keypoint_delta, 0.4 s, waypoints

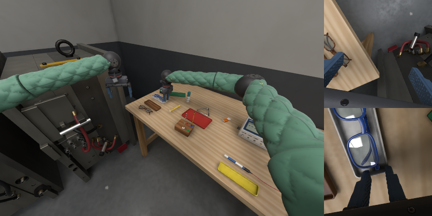R 37 517 782, 0 100 0, 72 0 69, 25. L -258 361 588, 0 100 0, -100 0 -9, 110. Camera 1348, 0 62 79, 100 0 0

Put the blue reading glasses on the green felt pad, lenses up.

R500502502503500503497500497 L501500500500499500500499500
